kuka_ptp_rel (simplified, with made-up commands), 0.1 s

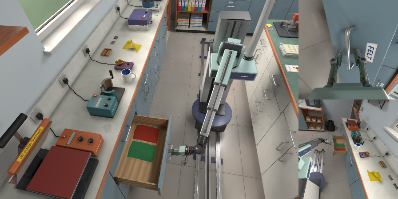R joints 14 61 173 173 -68 -65 20, 733 -368 552, 0 -87 -50, 0 -50 87, 34. Torso joints 569. Base. Camera 1394 -319 1921, -64 -18 -75, -20 98 -6

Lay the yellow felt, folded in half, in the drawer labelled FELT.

PTP_REL {A1 -0.74, A2 0.29, A3 -3.7, A4 -3.7, A5 0.37, A6 -0.73, A7 -0.01}
GRIP(37.2)
